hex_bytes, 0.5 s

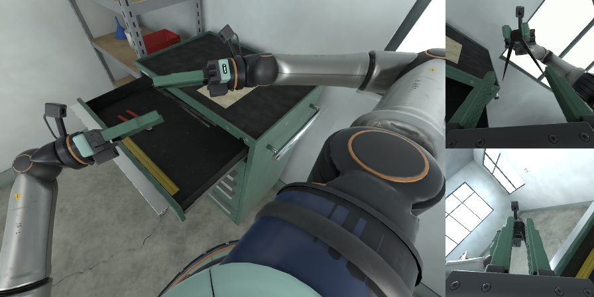R -127 221 341, -97 -2 -25, -18 73 66, 17. L -140 268 287, 90 -13 43, 22 -71 -67, 80. Camera 535, 0 79 61, 100 0 0

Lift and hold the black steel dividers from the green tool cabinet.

7FD7FD7FE80B800805FFF8338059247E080D7DC000
